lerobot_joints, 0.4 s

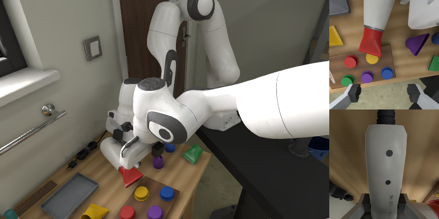R joints -18 20 24 141 -13 4 -11, 590 -267 70, 29 14 -95, -46 89 -1, 37. L joints -11 36 58 107 -34 49 -183, 553 -70 182, 5 -15 -99, -90 -44 3, 72. Camera 703 416 702, -34 -76 -56, -91 41 -1
{"right_j1.pos": -17.5, "right_j2.pos": 19.9, "right_j3.pos": 23.7, "right_j4.pos": 140.7, "right_j5.pos": -13.2, "right_j6.pos": 3.7, "right_j7.pos": -10.8, "right_grip.pos": 46, "left_j1.pos": -10.8, "left_j2.pos": 35.9, "left_j3.pos": 57.5, "left_j4.pos": 106.9, "left_j5.pos": -33.7, "left_j6.pos": 48.7, "left_j7.pos": -182.5, "left_grip.pos": 90}

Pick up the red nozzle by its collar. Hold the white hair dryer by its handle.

{"right_j1.pos": -8.3, "right_j2.pos": 21.5, "right_j3.pos": 13.2, "right_j4.pos": 136.9, "right_j5.pos": -12.6, "right_j6.pos": 10.1, "right_j7.pos": 1.6, "right_grip.pos": 33, "left_j1.pos": -11.5, "left_j2.pos": 35.5, "left_j3.pos": 58.0, "left_j4.pos": 107.2, "left_j5.pos": -33.4, "left_j6.pos": 48.9, "left_j7.pos": -183.2, "left_grip.pos": 90}
